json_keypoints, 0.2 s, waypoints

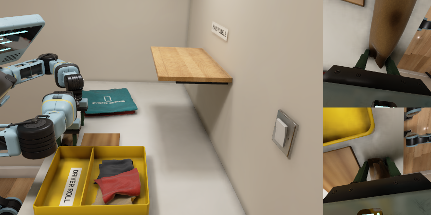R 430 55 12, 0 0 -100, -100 1 0, 50. L 434 270 12, 0 0 -100, -100 0 0, 45. Base. Camera 669 -1016 661, 12 91 -40, 99 -11 5
{"right": {"points": [430.4, 54.6, 132.1, 464.8, 54.8, 12.0, 395.2, 55.2, 12.2]}, "left": {"points": [434.1, 270.5, 132.0, 401.6, 270.4, 12.0, 466.5, 270.5, 12.0]}, "base": [0.0, 0.0, 0.000]}

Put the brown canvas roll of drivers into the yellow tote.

{"right": {"points": [430.8, 54.8, 129.1, 459.7, 55.1, 8.6, 398.0, 55.4, 9.6]}, "left": {"points": [434.0, 270.5, 130.0, 405.1, 270.4, 10.0, 463.0, 270.6, 10.0]}}
